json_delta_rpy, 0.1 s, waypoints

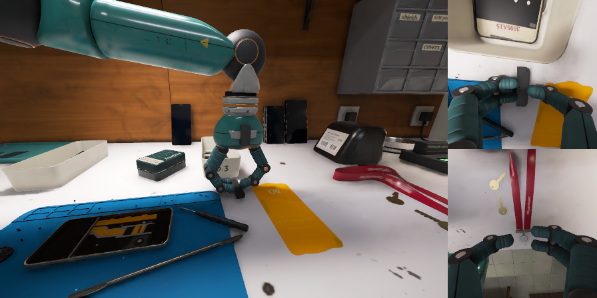R 382 -358 863, 0 -3 -100, 12 -99 3, 24, tips 0 -21 129, 12 20 131, -12 20 131. L 478 -4 753, 0 2 -100, 25 -97 -2, 13, tips 0 16 129, 12 -14 130, -12 -14 130. Base. Head 3 17. Camera 185 5 927, 95 5 -30, 5 -100 0

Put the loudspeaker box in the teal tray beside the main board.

{"right": {"position": {"x": -0.2, "y": 0.0, "z": -0.4}, "rotation": {"roll": 0.6, "pitch": -0.1, "yaw": -0.6}, "grip": 0.20, "thumb": {"thumb_x": 0.0, "thumb_y": -0.9, "thumb_z": 0.9}, "index": {"index_x": 0.0, "index_y": 0.1, "index_z": -0.1}, "middle": {"middle_x": 0.0, "middle_y": 0.1, "middle_z": -0.1}}, "left": {"position": {"x": -0.1, "y": 0.0, "z": 15.8}, "grip": 0.07, "thumb": {"thumb_x": 0.0, "thumb_y": -1.2, "thumb_z": -1.4}, "index": {"index_x": 0.0, "index_y": 2.0, "index_z": -0.8}, "middle": {"middle_x": 0.0, "middle_y": 1.8, "middle_z": -0.6}}, "base": {"forward": -0.1, "left": 0.1, "turn_left": 0.0}, "head": {"pan": 0.3, "tilt": -0.1}}
